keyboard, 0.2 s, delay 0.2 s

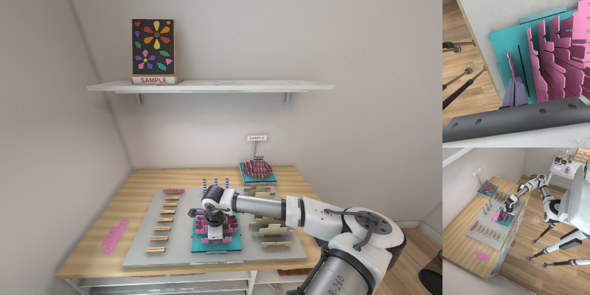R -18 592 329, 2 100 0, -3 0 100, 1. Base. Camera 653, 0 49 87, 100 0 0

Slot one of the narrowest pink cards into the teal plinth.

> f2 x1
